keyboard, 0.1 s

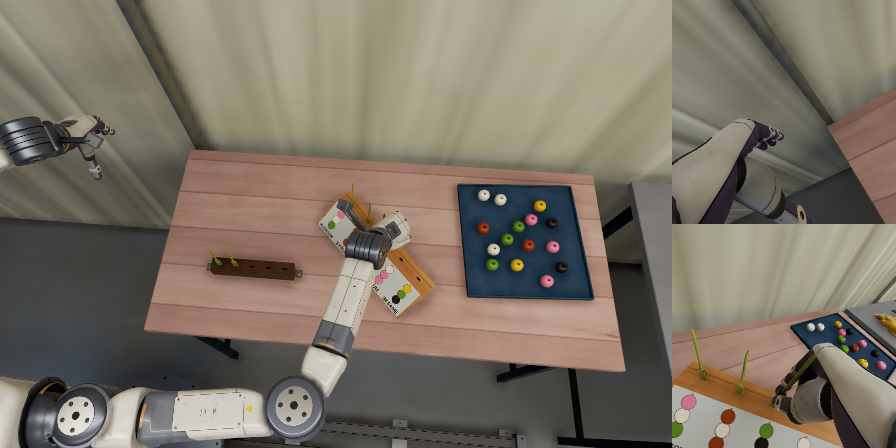R 94 1018 440, -16 95 26, 83 -2 56, 0, tips 15 40 125, 16 54 126, 7 44 68, -10 41 60, -21 40 55. L -538 845 559, 0 100 0, 0 0 -100, 96, tips 15 12 123, 21 -106 124, 4 -106 125, -13 -107 122, -28 -104 102. Base. Camera 1151, -2 91 41, 100 2 0

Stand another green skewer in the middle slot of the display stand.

R> d4 r1 e1
